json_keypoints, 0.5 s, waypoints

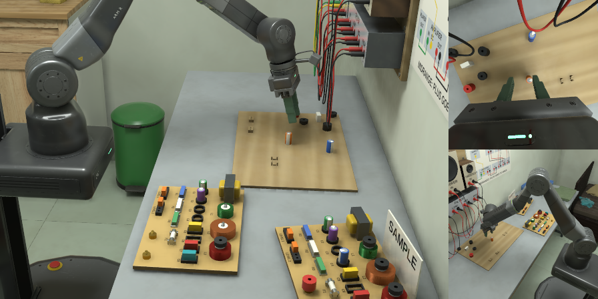R 655 139 88, 25 -6 -97, -21 -98 0, 40. Base. Camera 565 -1333 735, -6 89 -46, 100 7 1
{"arm": {"points": [624.7, 145.9, 204.2, 661.0, 168.2, 88.1, 648.6, 109.7, 88.4]}, "base": [0.0, 0.0, 0.000]}

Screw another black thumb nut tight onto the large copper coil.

{"arm": {"points": [653.5, 245.3, 178.6, 682.1, 283.1, 64.3, 695.9, 223.9, 64.3]}, "base": [0.3, -0.2, 0.000]}
